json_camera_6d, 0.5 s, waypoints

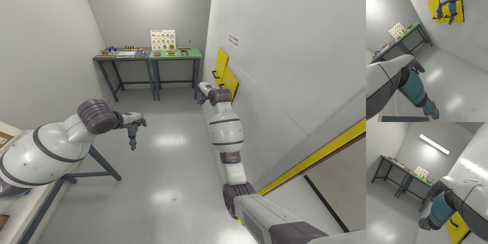R 113 -171 820, -13 26 96, -13 -96 24, 67, tips 22 14 153, 30 101 155, 6 102 155. L -216 62 605, 1 71 71, -15 70 -70, 85, tips 21 14 152, 22 -130 153, 8 -55 93. Base. Head -7 45. Camera 1481, 0 -71 -71
{"right": {"position": [0.113, -0.171, 0.820], "rotation": [-0.984, 0.089, -0.157, -0.126, -0.963, 0.240], "gripper": 0.067, "thumb": [0.022, 0.014, 0.153], "index": [0.030, 0.101, 0.155], "middle": [0.006, 0.102, 0.155]}, "left": {"position": [-0.216, 0.062, 0.605], "rotation": [0.989, 0.100, -0.108, -0.147, 0.699, -0.700], "gripper": 0.085, "thumb": [0.021, 0.014, 0.152], "index": [0.022, -0.130, 0.153], "middle": [0.008, -0.055, 0.093]}, "base": [0.000, 0.000, 0.000], "head": [-0.121, 0.786]}

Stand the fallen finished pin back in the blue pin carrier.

{"right": {"position": [0.113, -0.171, 0.821], "rotation": [-0.984, 0.090, -0.154, -0.125, -0.962, 0.241], "gripper": 0.067, "thumb": [0.022, 0.014, 0.153], "index": [0.030, 0.102, 0.155], "middle": [0.006, 0.102, 0.155]}, "left": {"position": [-0.216, 0.062, 0.605], "rotation": [0.989, 0.099, -0.109, -0.147, 0.700, -0.699], "gripper": 0.085, "thumb": [0.021, 0.014, 0.152], "index": [0.022, -0.129, 0.153], "middle": [0.008, -0.055, 0.093]}, "base": [-0.003, 0.009, -0.072], "head": [-0.120, 0.786]}
